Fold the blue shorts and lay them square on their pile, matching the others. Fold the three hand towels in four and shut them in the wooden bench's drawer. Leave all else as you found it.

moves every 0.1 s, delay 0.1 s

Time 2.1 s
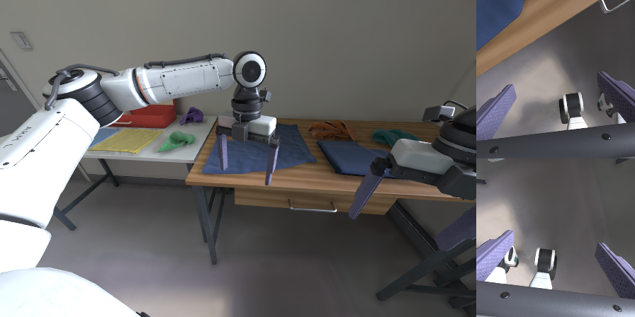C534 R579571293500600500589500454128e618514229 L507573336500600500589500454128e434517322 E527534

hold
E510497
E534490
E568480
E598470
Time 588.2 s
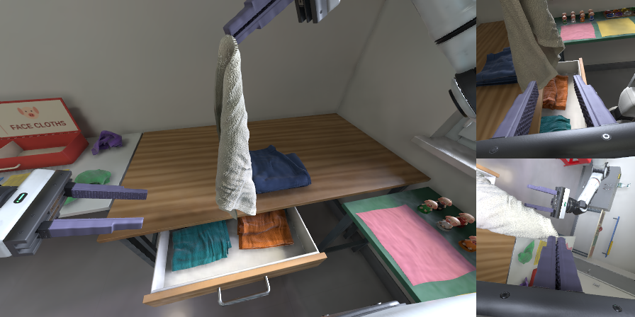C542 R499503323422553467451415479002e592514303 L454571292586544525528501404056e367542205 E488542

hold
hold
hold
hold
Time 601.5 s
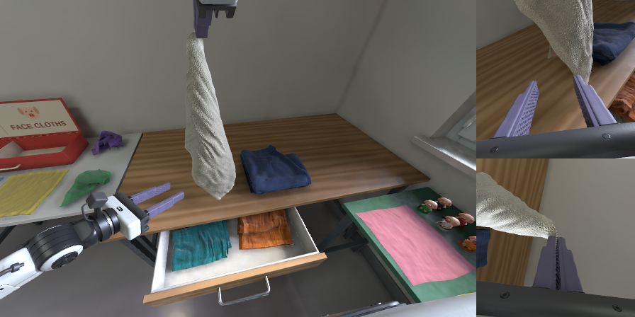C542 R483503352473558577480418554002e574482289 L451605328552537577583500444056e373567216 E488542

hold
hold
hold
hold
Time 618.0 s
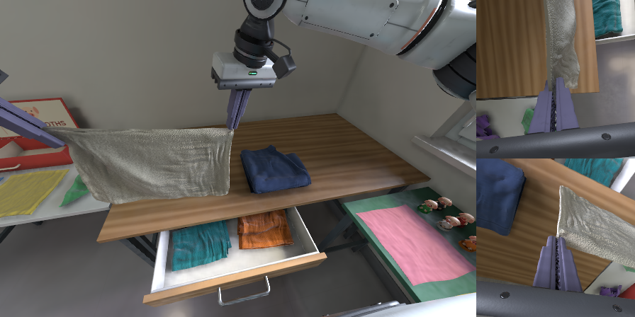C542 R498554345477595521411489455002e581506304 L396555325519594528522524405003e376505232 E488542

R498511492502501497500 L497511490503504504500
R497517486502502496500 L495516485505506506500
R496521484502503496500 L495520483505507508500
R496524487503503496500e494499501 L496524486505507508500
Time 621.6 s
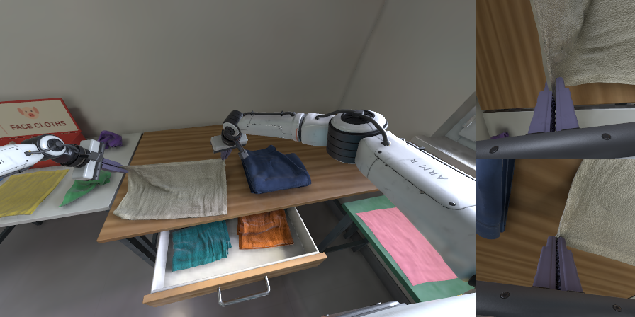C542 R486618385479589542408498460002e558541312 L384619364512585551506551414003e384538259 E488542

L507508506502500499500
L512513509503500499500
L516517512503501499500
R499500500 L517518514503500499500
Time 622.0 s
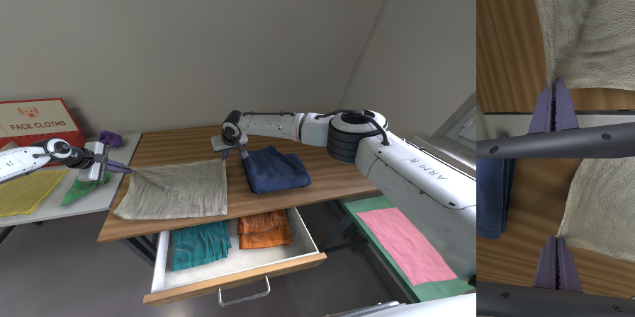C542 R486618385480589542408498460002e558540312 L388623367513583553506553415003e387542262 E488542

L515518513504500500500
L512514510503500500500
L508509506502500500500
L504504504
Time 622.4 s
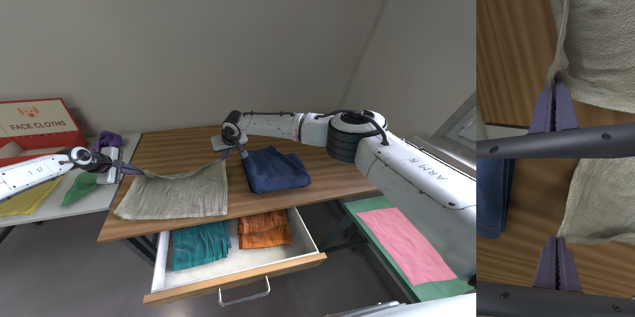C542 R486618385480589542408498460002e557541312 L394630372514581556506556417003e391547265 E488542

L501502501
hold
hold
L500500500500500500527
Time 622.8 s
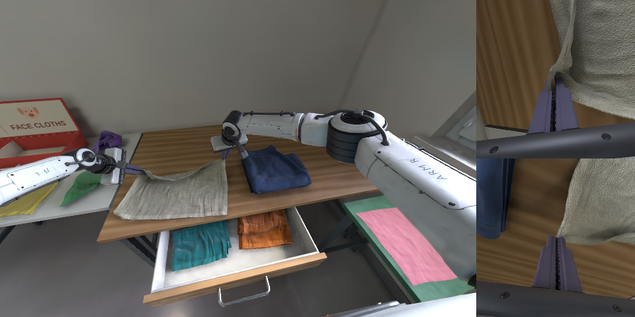C542 R486618385480589542408498460002e557541312 L395631373514581557506557418003e391547265 E488542

hold
hold
hold
hold
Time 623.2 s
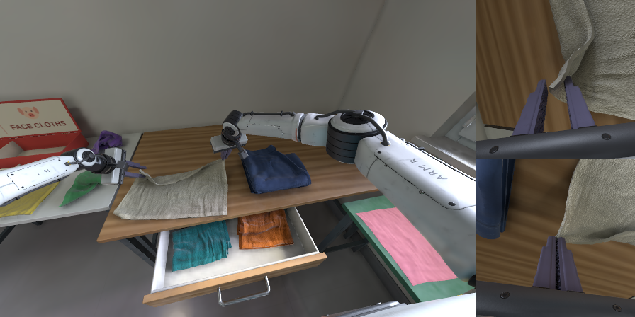C542 R486618385480589542408498460002e557541312 L395631373514581557506557418030e391547265 E488542

hold
hold
hold
L499492495
L497482491
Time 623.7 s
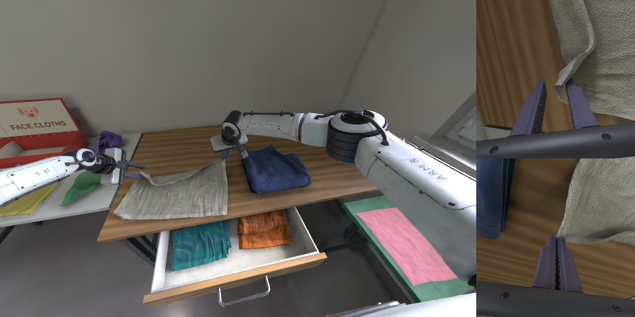C542 R486619385480589542408498460002e557541312 L395630372514581557506557418030e390546264 E488542

L495473487
L496469482501500499500
Re500500500 L498467479502500498500e478473474
L502468477504501497503e479476470
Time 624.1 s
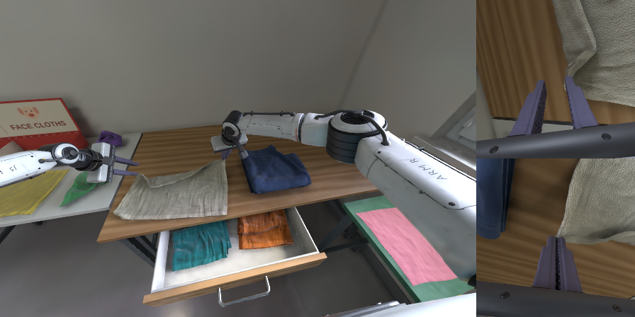C542 R486618385480589542408498460002e557541312 L393615364515579559507559420030e381535255 E488542

L506471475505501497500
L508474474504501496504
L508479479503501497500
L505485486502501498500
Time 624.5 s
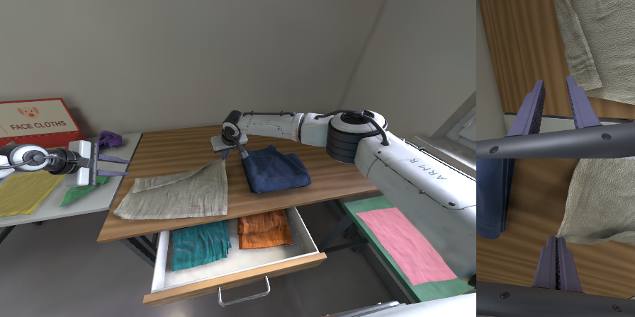C541 R486618385480589542408498460002e557541312 L396605354518575564509563423034e374528242 E488542

L503493493
hold
hold
hold
hold
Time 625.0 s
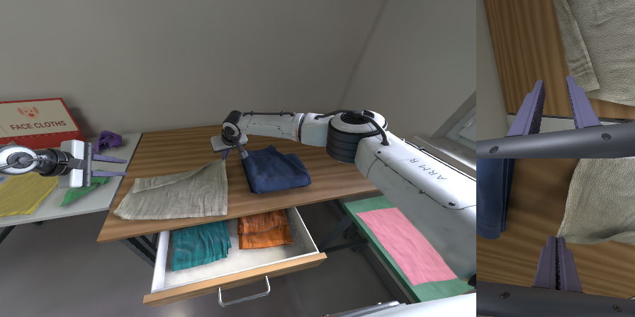C542 R486618385480589542408498460002e557541312 L396603353520574564509564423034e373528239 E488542

L503499501501500499500
L509497504502500497500
L517494508504501495500
L526490511505501492500e502502505
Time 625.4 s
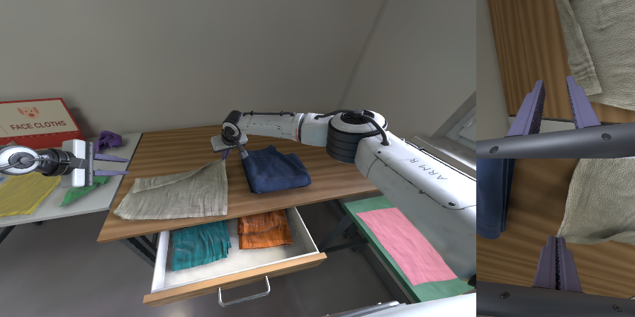C542 R486618385480589542408498460002e557541312 L400602354523571566511566425034e373528240 E488542

L533485515507501489500e503501507
L539480517509501486500e503502507
L542476519510499484500
L543472521511498482500
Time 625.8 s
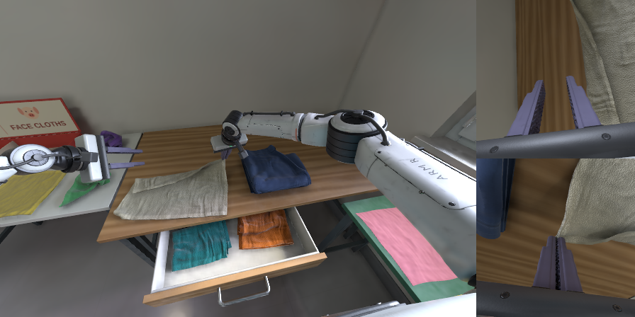C542 R486618385480589542408498460002e557541312 L416594362536557574525571434034e374529243 E488542

L542467522511496480500e505508510
L537466521511493479500
L532465522510490479500
L525469520508488478500e506512512
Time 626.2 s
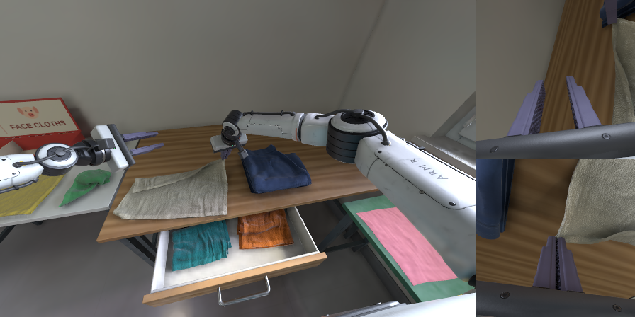C542 R486618385480589542408498460002e557540312 L433579371541532585553568449034e377532249 E488542

L518474519506485478500e507514512
L509484516502482479500e509514514
L503494512498480481500e509513513
L499508506493480483500e509514512
